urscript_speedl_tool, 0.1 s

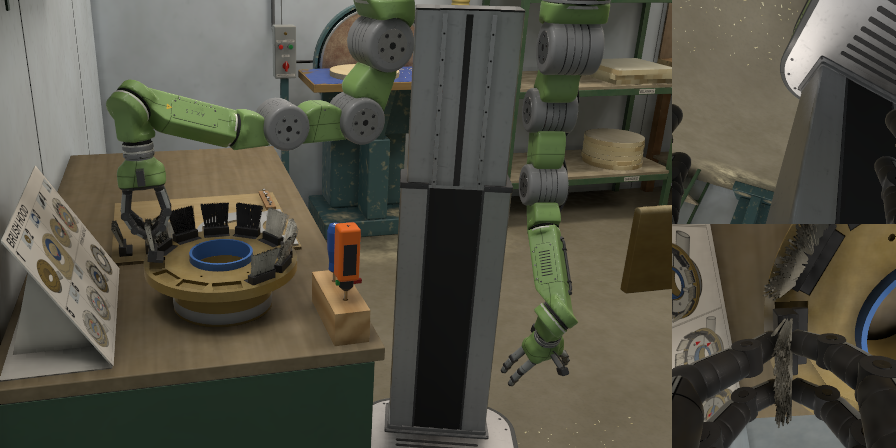R -367 558 1345, 6 100 -6, 97 -5 23, 2, tips 18 -8 145, 18 10 146, -18 10 146, -18 -8 145. L 510 982 1530, 5 85 53, -93 23 -28, 126, tips 18 74 147, 18 -74 147, -18 -74 147, -18 74 147. Base. Camera 1577, 1 37 93, 100 -2 0

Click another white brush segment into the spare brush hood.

speedl(in_tool([0.014, -0.004, 0.027, 0.00, 0.00, 0.00]), a=5) # right
rq_move(255) # right
set_thumb([0.000, 0.000, 0.000]) # right
set_index([0.000, 0.000, 0.000]) # right
set_middle([0.000, 0.000, 0.000]) # right
set_ring([0.000, 0.000, 0.000]) # right
speedl(in_tool([0.000, 0.000, 0.000, 0.00, 0.00, 0.00]), a=5) # left
rq_move(0) # left
set_thumb([0.000, 0.000, 0.000]) # left
set_index([0.000, 0.000, 0.000]) # left
set_middle([0.000, 0.000, 0.000]) # left
set_ring([0.000, 0.000, 0.000]) # left
set_base([0.000, 0.000, 0.00])
